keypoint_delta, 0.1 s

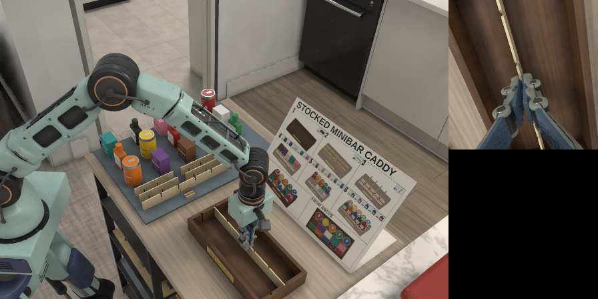R 81 977 715, 0 100 0, -81 0 -58, 2. Base. Camera 1909, 1 67 74, 100 -2 0

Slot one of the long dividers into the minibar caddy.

R501501500510500509486500491 B500500500
